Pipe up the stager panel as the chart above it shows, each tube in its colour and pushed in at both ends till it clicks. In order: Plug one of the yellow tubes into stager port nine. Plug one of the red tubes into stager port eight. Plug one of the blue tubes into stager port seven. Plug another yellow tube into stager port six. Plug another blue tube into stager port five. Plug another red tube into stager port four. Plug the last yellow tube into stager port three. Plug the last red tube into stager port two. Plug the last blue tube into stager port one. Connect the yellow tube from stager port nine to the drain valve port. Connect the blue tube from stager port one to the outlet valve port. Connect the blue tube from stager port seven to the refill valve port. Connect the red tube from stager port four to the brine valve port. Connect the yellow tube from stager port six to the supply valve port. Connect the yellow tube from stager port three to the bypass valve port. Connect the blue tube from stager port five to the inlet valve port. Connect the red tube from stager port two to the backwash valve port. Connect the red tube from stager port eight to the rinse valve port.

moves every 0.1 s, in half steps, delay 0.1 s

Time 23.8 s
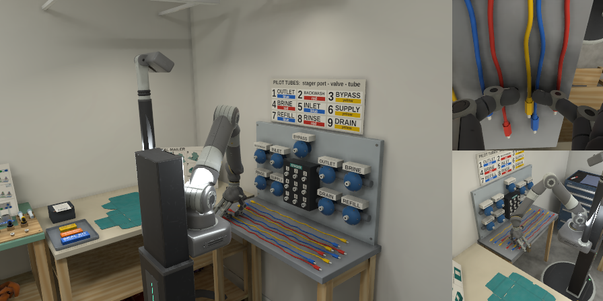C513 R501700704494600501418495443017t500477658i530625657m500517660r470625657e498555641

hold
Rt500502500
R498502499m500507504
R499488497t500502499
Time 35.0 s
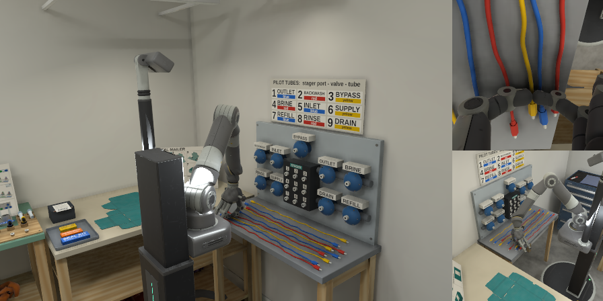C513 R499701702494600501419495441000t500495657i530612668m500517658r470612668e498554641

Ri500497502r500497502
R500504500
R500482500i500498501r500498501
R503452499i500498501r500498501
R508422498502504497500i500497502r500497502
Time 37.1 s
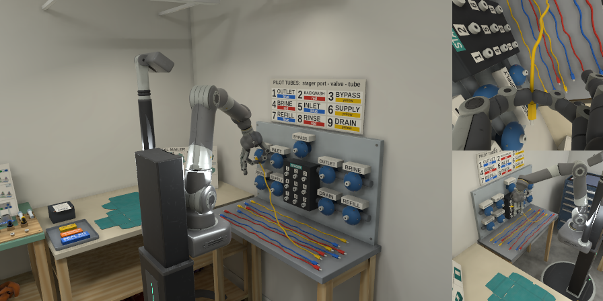C513 R542623697538591515408539494000t500495658i530594676m500516659r470594676e478530600

R545534457501534487500
R542544455500536486500
R538550453498536487500
R536556449497536489500
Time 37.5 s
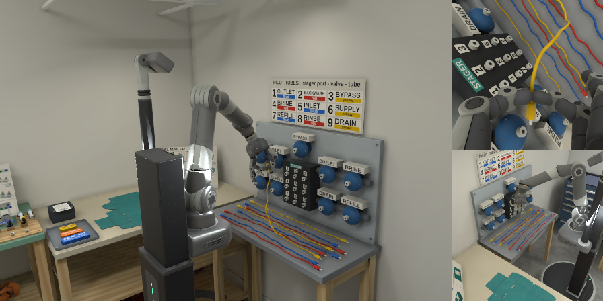C513 R551630688548587505413547516000t500495658i530594676m500516659r470594676e479531601

R534560448497536489500
R533564447497536489500
R530568448496536491500
R534574446496536491500
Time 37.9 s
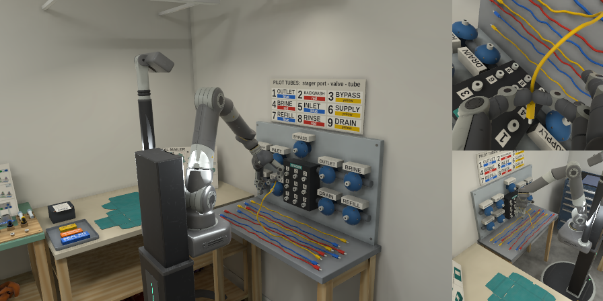C513 R559646674554583487427555541000t500495658i530594676m500516659r470594676e484534611

R535578447495536490500
R539576444493534489500
R543572446491532488500
R544570452491530488500
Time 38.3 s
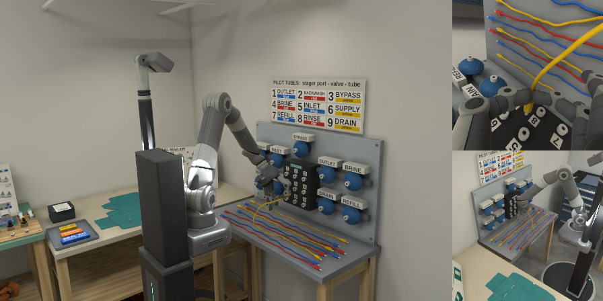C513 R568663661555577468445563555000t500495658i530594676m500516659r470594676e491541624

R545568462490526489500
R539554482494516494500e526546556
R528536501
R515518507
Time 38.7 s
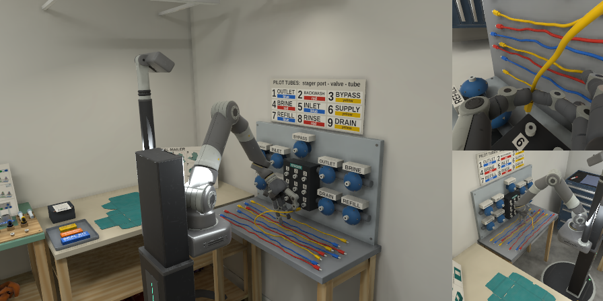C513 R577675657554572457456568559000t500495658i530594676m500516659r470594676e498551637

R505506503500500500500
R500500500
hold
hold
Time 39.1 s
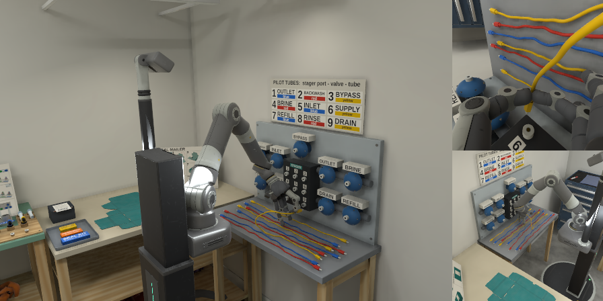C513 R577676657554572457456568559000t500495658i530594676m500516659r470594676e498552637

hold
hold
hold
hold
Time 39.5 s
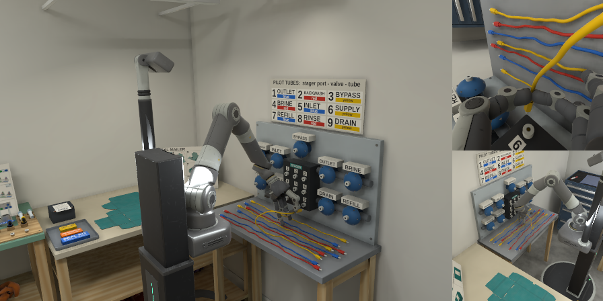C513 R577676657554572457456568559000t500495658i530594676m500516659r470594676e498552637

hold
hold
hold
hold
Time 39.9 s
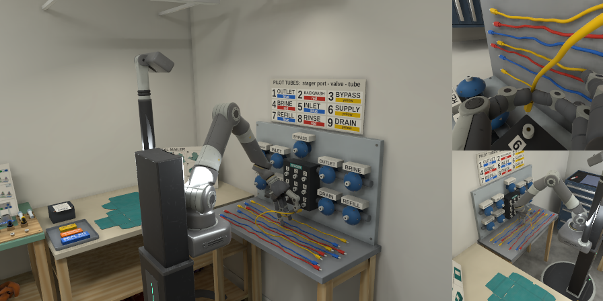C513 R577676657554572457456568559000t500495658i530594676m500516659r470594676e498552637

R502492515
R503484530
R501484529
R502490520
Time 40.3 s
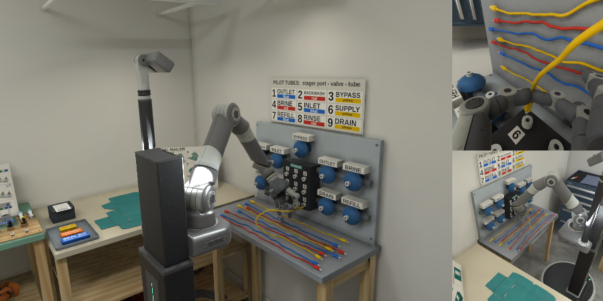C513 R578673662554572457456568559000t500495658i530594676m500516659r470594676e498552638

R505496510
R510504506
R512506503
R513504501
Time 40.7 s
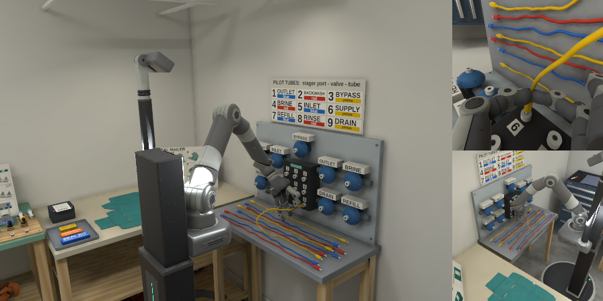C513 R579674664554572456456568559000t500495658i530594676m500516659r470594676e499554639

R515496502
R517488506
R514490508
R514496511
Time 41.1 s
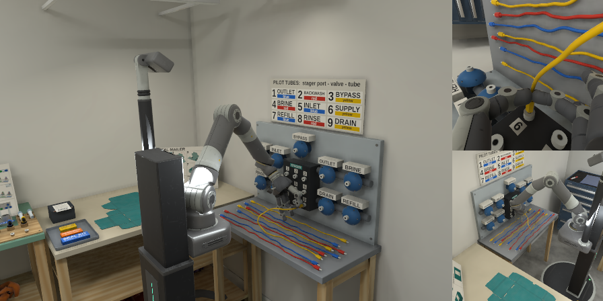C513 R581672664553572456456568559000t500495658i530594676m500516659r470594676e500554639

R518500513
R521500515
R519500514
R517500511m500480489
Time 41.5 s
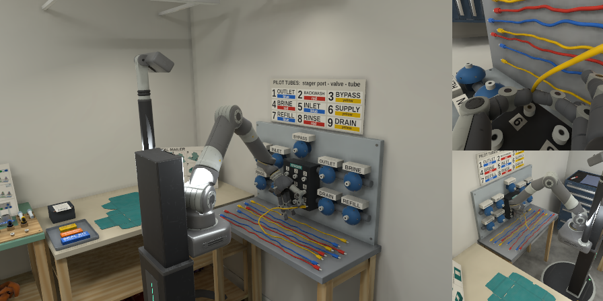C513 R583673666553572457456568559000t500495658i530594676m500517659r470594676e501555640

hold
hold
hold
hold
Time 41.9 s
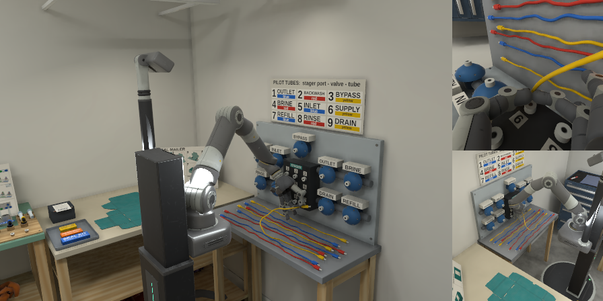C513 R585673666553572456456568559000t500495658i530594676m500517660r470595676e502556641

R486498492
R470496479
R467496477
R473498483
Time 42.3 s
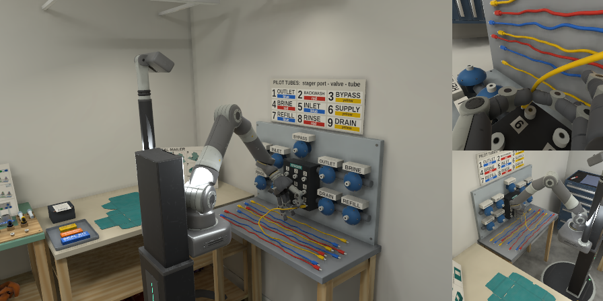C513 R581672663554572457456568559000t500495658i530594676m500516660r470594676e500554639

R476500483
R481500481
R497506475498500499500
R512512472
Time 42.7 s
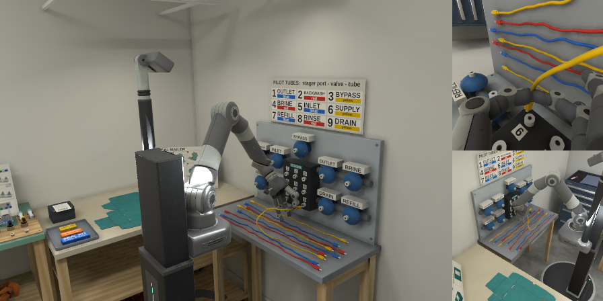C513 R577672660554572457456568559000t500495658i530594676m500516660r470594676e497551637

R512510481
hold
R500500500501500498500
hold
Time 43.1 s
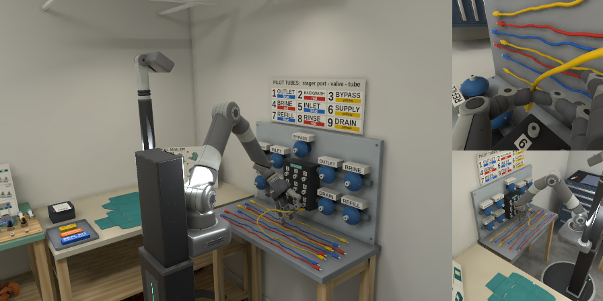C513 R578674656554572456457568559000t500495658i530594676m500516660r470594676e498551636

hold
R496494518
R493490538
R494490536
